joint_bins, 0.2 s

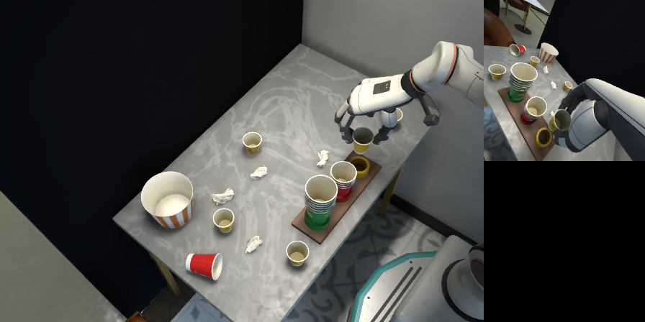R joints 26 -16 120 17 67 -86, 484 -73 190, 1 1 -100, 89 45 1, 46, tips 21 32 177, 34 99 179, 9 99 178, -14 58 89, -30 57 80. Torso joints 234. Base. Camera 178 628 1152, 42 -38 -82, -74 -67 -7

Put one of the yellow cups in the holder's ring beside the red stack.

133 138 142 146 109 110 79 128 128 128 128 128 128 128 128 128 128 128 128 128 128 128 128 128 128 128
